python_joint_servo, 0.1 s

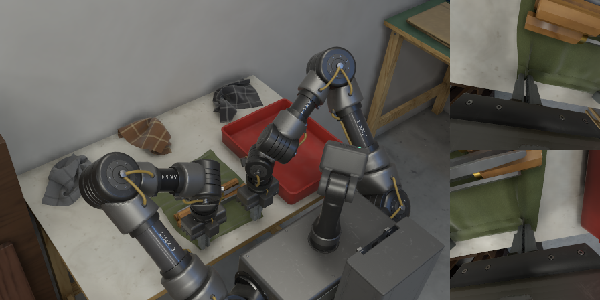R joints 137 6 -106 133 -49 28 41, 320 -51 15, -1 0 -100, -2 -100 0, 2. L joints 135 19 -105 140 -56 27 33, 327 123 16, -1 0 -100, -1 -100 0, 6. Torso joints 454. Base. Camera -387 659 1212, 56 -46 -69, -61 -79 3
right.servo_j([2.388, 0.111, -1.846, 2.315, -0.862, 0.490, 0.715])
right.gripper.move(0.002)
left.servo_j([2.352, 0.325, -1.835, 2.443, -0.977, 0.477, 0.580])
left.gripper.move(0.006)
torso.move(0.454)
base.move(0.000, 0.000, 0.000)

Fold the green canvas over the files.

right.servo_j([2.377, 0.142, -1.851, 2.252, -0.861, 0.592, 0.651])
right.gripper.move(0.000)
left.servo_j([2.346, 0.359, -1.839, 2.378, -0.977, 0.576, 0.506])
left.gripper.move(0.007)
